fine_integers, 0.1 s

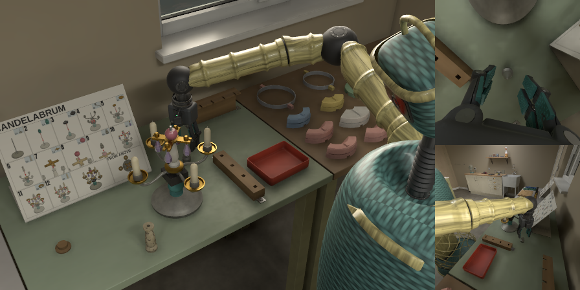R 837 -101 85, -1 0 -100, 94 33 -1, 57. Camera -168 734 1062, 57 -56 -61, -71 -71 -1
83668,-10100,8499,-18130,-25622,82,5652

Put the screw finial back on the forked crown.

83684,-10146,8182,-18155,-25616,63,5589
